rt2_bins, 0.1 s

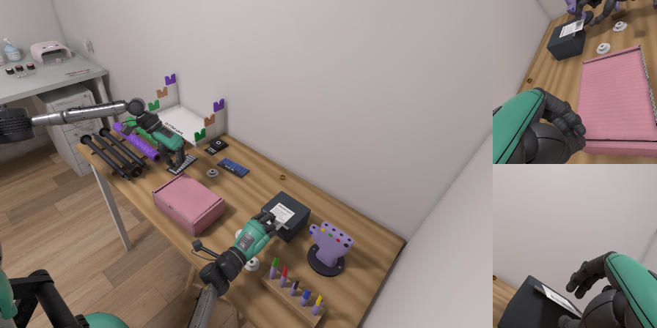R 623 -267 86, 86 0 -52, 52 -1 86, 29, tips 15 25 124, 23 69 125, 6 69 126, -10 40 66, -22 39 60. L 574 102 120, -7 -5 -100, -50 87 -1, 0, tips 16 -46 124, 23 -58 125, 6 -53 125, -10 -42 60, -21 -41 54. Base. Camera 182 -531 761, 59 47 -66, 66 -75 5

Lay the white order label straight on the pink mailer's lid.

0 134 128 126 128 128 128 176 128 128 128 128 128 128 128 128 128 128 128 128 128 128 128 128 128 128 128 128 128 255 128 128 128 128 128 128 128 128 128 128 128 128 128 128 128 128 128 128
